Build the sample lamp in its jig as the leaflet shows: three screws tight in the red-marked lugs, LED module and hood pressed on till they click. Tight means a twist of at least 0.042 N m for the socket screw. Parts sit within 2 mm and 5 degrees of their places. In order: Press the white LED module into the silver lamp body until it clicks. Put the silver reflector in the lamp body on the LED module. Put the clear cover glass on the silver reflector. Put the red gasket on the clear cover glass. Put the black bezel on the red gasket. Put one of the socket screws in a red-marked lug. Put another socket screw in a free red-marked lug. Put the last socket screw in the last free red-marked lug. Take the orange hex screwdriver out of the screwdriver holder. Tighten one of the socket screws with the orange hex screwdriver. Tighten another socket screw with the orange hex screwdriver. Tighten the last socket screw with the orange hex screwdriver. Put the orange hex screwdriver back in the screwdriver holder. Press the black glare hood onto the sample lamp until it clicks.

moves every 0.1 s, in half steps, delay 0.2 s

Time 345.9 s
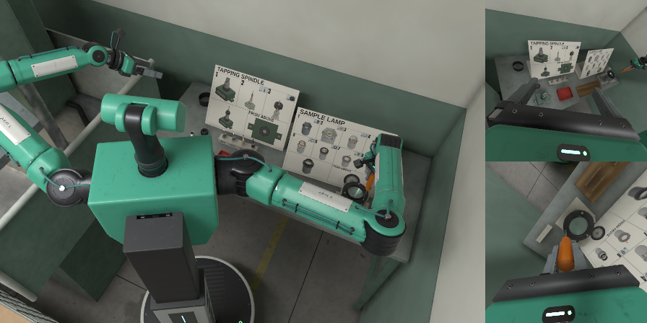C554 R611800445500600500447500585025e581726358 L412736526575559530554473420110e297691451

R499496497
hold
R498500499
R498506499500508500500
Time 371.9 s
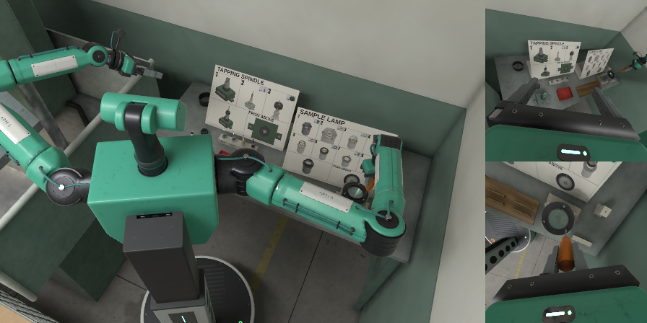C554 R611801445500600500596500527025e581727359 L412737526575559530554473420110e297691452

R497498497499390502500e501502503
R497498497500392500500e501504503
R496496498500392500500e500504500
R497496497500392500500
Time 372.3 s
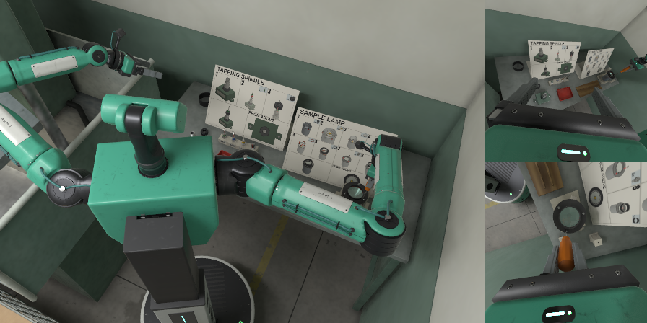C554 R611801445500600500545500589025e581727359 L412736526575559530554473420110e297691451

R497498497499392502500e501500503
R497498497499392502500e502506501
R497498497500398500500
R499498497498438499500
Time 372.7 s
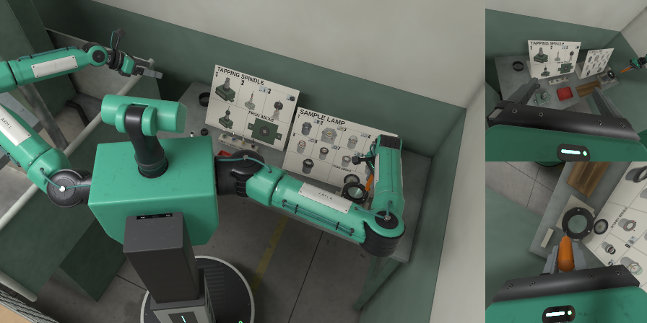C554 R611801445500600500465500594025e581728358 L412736526575559530554473420110e297692451

R497498497498478499500
R498496499500496500500
hold
hold
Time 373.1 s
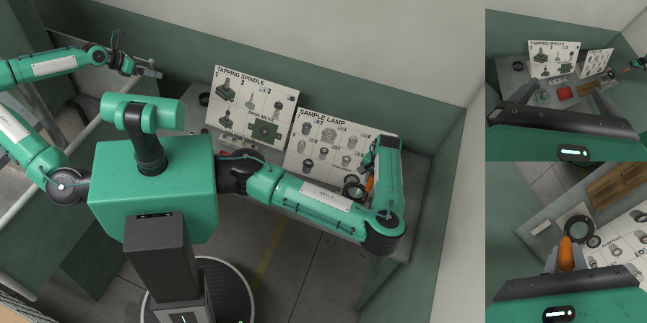C554 R611801445500600500433500574025e581727359 L412736526575559530554473420110e297690452

R497502497500510500500
R497506497501524498500
R499504497501556498500e501500503
R498500499503590499500e502504505
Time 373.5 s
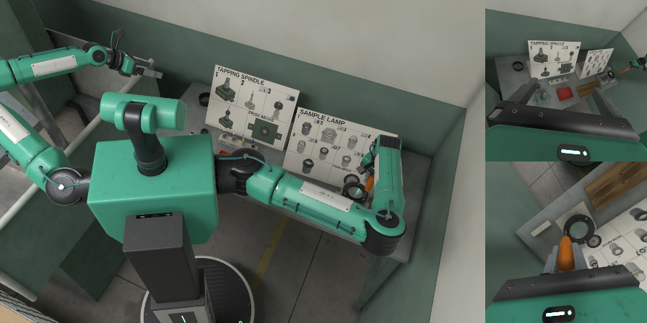C554 R611802445500600500437500577025e581727359 L412736526575559530554473420110e297690452

R498500499503606499500
R498500499503608499500e502504505
R499500497500610500500
R499500497502610501500e501506503
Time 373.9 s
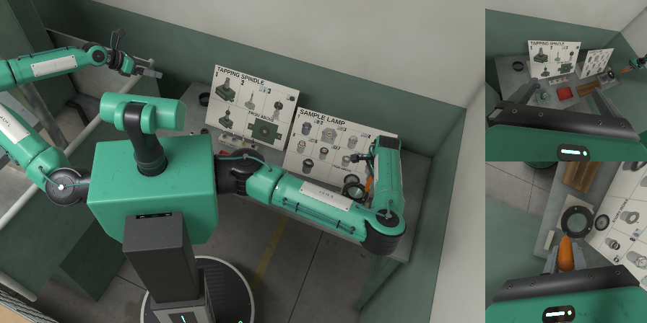C554 R611802445501600500498500600025e581727359 L412736526575559530554473420110e297690452

R499500497503608499500
R500500496501608498500e501504503
R502500496501610498500
R503500497501610498500e501502503
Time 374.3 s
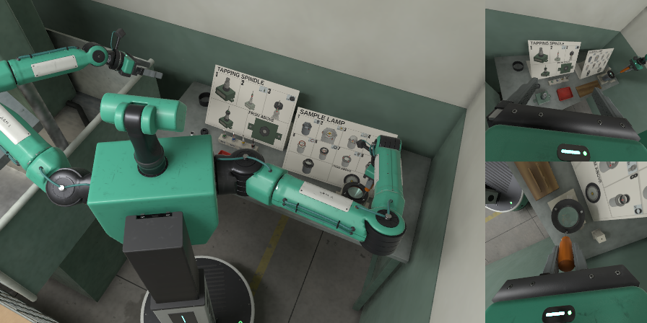C554 R611802445500600500572500570025e581727359 L412736526575559530554473420110e297691452

R503500499501608498500e502506501 Le501498503
R500500500501610498500
R500500500502608496500e502502505
R498500499501608498500
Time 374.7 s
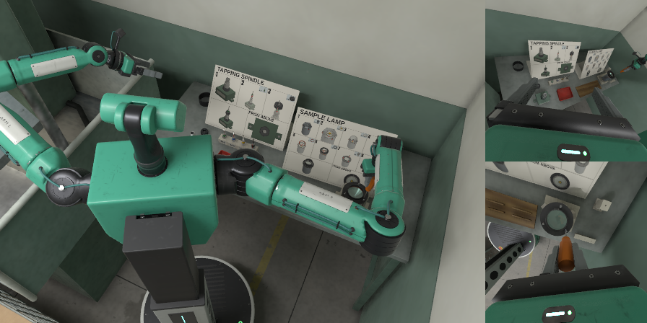C554 R611802445500600500600500494025e581728359 L412736526575559530554473420110e297691452

R496500498501610498500e501504503
R497500497501610498500
R496500494501608498500e500502500
R497500492501608498500
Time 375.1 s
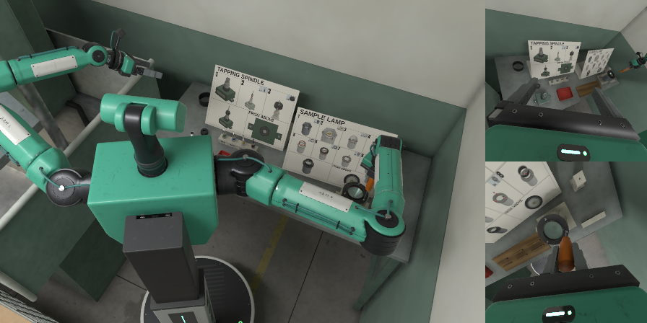C554 R611802445500600500563500423025e581728359 L412736526575559530554473420110e297691452

R499500493501610498500e500502500
R499500493500608500500
R499500493497610501500e502504501
R499500493497610501500
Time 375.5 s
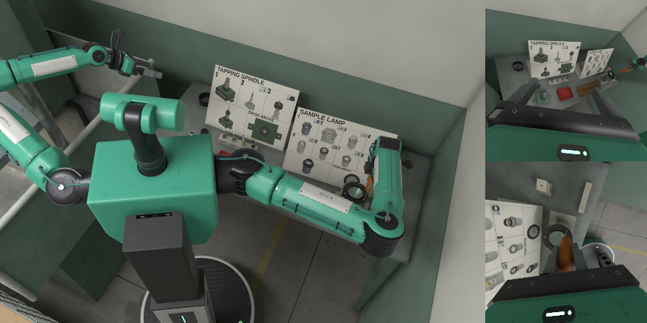C554 R611802445501600502486502401025e581728358 L412736526575559530554473420110e297690452

R497500497500608500500e503502508
R496500498500608500500
R496500498500610500500e502508501
R496500498500600500500
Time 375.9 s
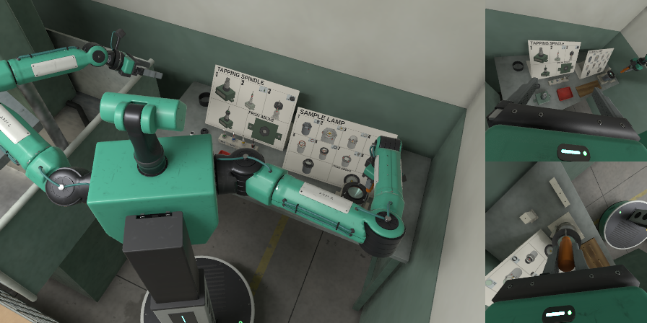C554 R611802444501600500418501443025e581728358 L412737526575559530554473420110e297690452

R498500499502562501500
R497500497500524500500
hold
hold
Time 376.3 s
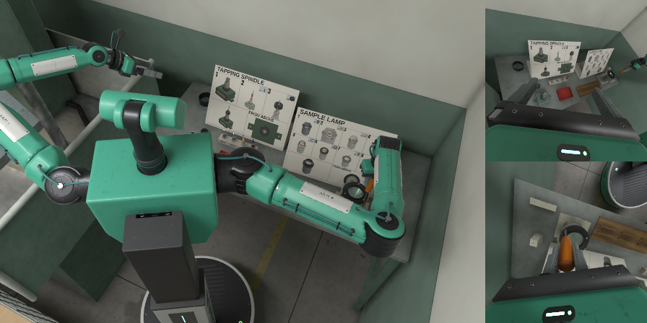C554 R611802444500600500400500498025e581728358 L412737526575559530554473420110e297689452

R499494497500490500500e499512497 Le501512498
R499490497500474500500e498512495
R500490496500440500500e500504500 Le500500500
R499492497499408502500e502494505
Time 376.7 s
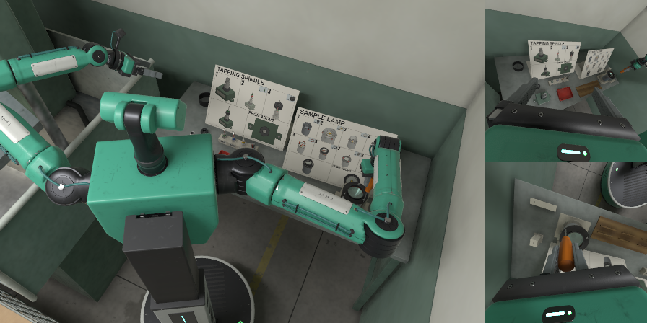C554 R611802444500600500400500494025e581729358 L412737526575559530554473420110e297690452

R499498497499396502500e502498505
R498496499500394500500
R499496497500392500500e501500503
R499498497500390500500
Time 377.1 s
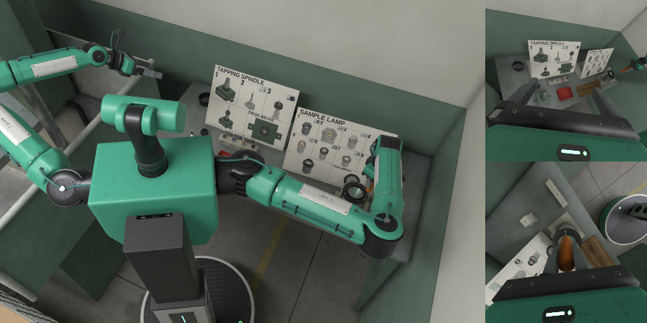C554 R611801444500600500426500433025e581730358 L412736526575559530554473420110e297691451

R501498498500392500500e502502505
R499498497499392502500
R498496499499392502500e502504501
R498496499500392500500
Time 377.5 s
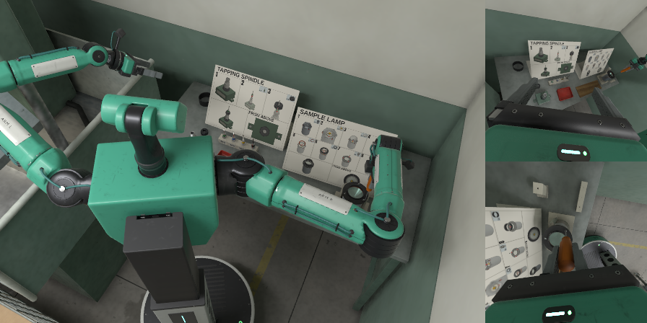C554 R611801444500600500499500400025e581729358 L412737526575559530554473420110e297691451

R498498499500390500500e501498503
R499500497499390502500e501506503
R498496499499392502500
R498496499500392500500e502498505
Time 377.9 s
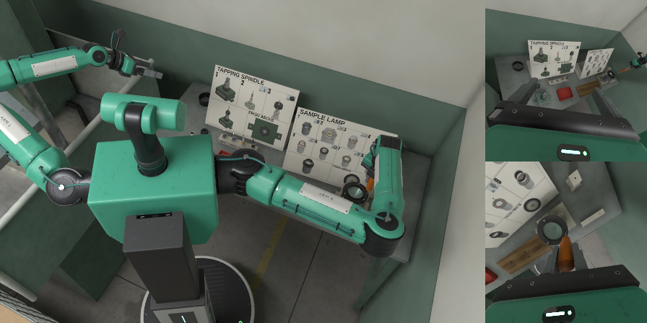C554 R611802445500600500573500432025e581729358 L412737526575559530554473420110e297690452

R496498498500392500500
R497498497499392502500e501500503
R497496497499392502500e502504501
R496496498500392500500e501504503
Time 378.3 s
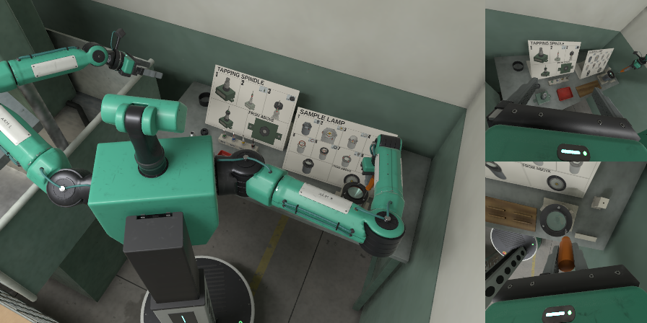C554 R611801445500600500600500507025e581728358 L412736526575559530554473420110e297691451

R496498498500392500500
R496498498499390502500e502502505
R497496497499392502500e501502503
R497498497499392502500e502502501
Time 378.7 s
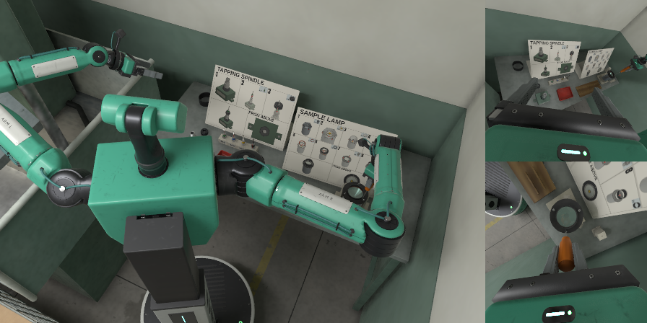C554 R611801445500600500563500578025e581728358 L412736526575559530554473420110e297691451

R497496497500392500500e500498500
R497498497500390500500e501498503
R497500497497392501500
R499496497499400502500e502500505
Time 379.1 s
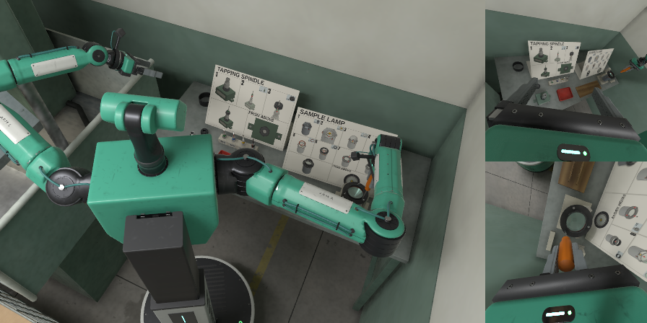C554 R611801445500600500485500599025e581728358 L412737526575559530554473420110e297690452

R497498497500436500500
hold
hold
R499498497500500500500
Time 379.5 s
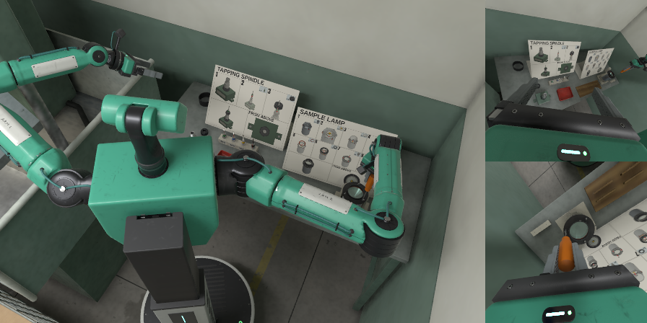C554 R610801445500600500433500574025e581729358 L412736526575559530554473420110e297692451

hold
hold
R499502497500508500500
R499506497500524500500
R498504499501558498500e502502505
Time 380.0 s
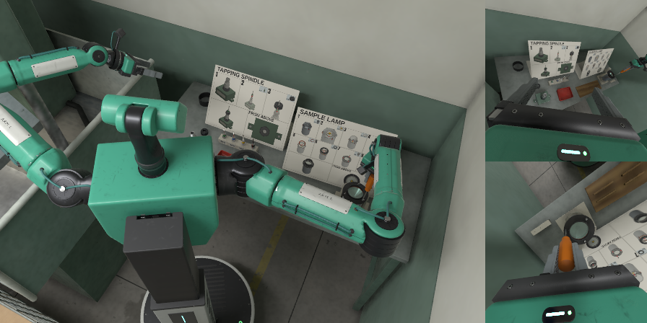C554 R611801445500600500433500574025e581728358 L412736526575559530554473420110e297691451

R498500499503590499500
R498500499503604499500e501504503
R499500497503610499500
R501500498503610499500e501500503
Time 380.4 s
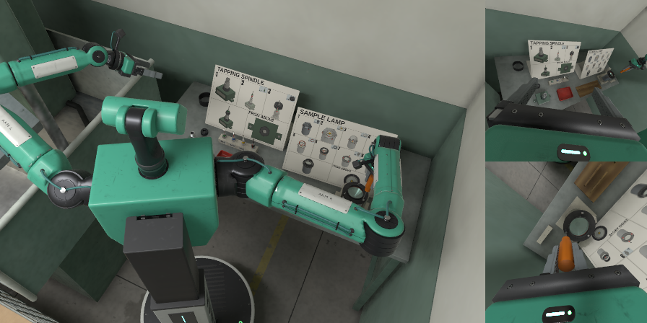C554 R611802445500600500468500595025e581728359 L412737526575559530554473420110e298692451

R501500498501608498500e501504498
R503500499501608498500
R502500501501608498500e502500501
R500500500501608498500
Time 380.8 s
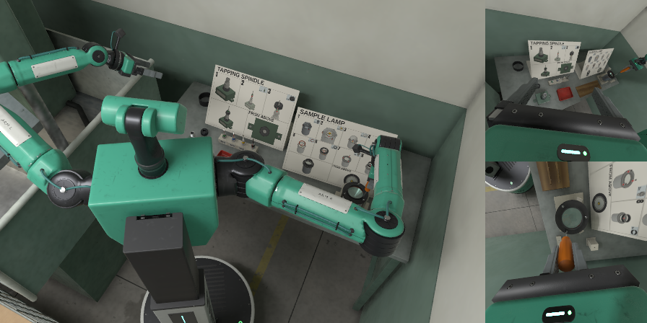C554 R611802445500600500548500588025e581729359 L412736526575559530554473420110e298692451

R500500500501608498500e502502505
R498500499503608499500
R496500498502610496500e499502497
R495500496501608498500
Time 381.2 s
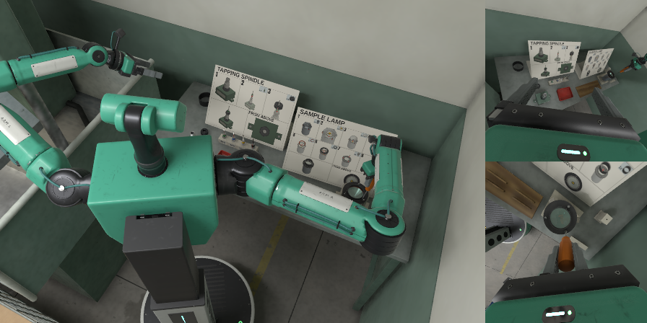C554 R611802445500600500597500525025e581728359 L412737526575559530554473420110e298691451

R496500494501608498500e499500497
R499500493501608498500
R499500491501610498500e499498497
R501500492501610498500e499502497
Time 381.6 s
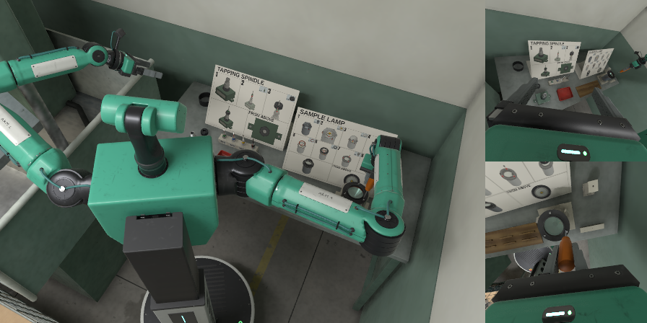C554 R611802445500600500584500446025e581728359 L412736526575559530554473420110e298691451

R501500492500610500500e501502503
R503500493498610499500e502496505
R502500494496608498500e505494509
R499500497496608498500
